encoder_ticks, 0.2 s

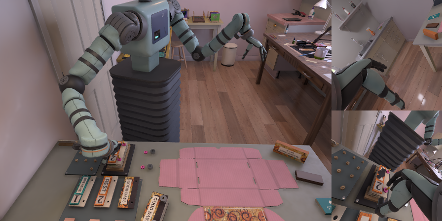R joints -28 50 24 81 133 -133 -71, 86 -548 909, -17 -2 -99, -4 100 -1, 23, tips 13 12 92, 14 58 92, 5 37 62. L joints 37 -1 6 104 41 -128 49, 525 183 1116, 0 0 -100, -100 0 0, 81, tips 13 10 103, 18 -89 104, 3 -90 105. Torso joints 402. Base. Camera 527 -976 1519, -34 75 -57, 92 40 -3
1726,2622,2322,2966,3561,538,1239,23,13,12,92,14,58,92,5,37,62,2469,2041,2114,3235,2520,593,2606,81,13,10,103,18,-89,104,3,-90,105,402,0,0,2048

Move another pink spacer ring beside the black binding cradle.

1771,2616,2226,3021,3530,479,1233,17,14,17,91,14,58,92,5,36,63,2469,2041,2114,3235,2520,593,2606,81,13,10,103,18,-89,104,3,-90,105,402,0,0,2048
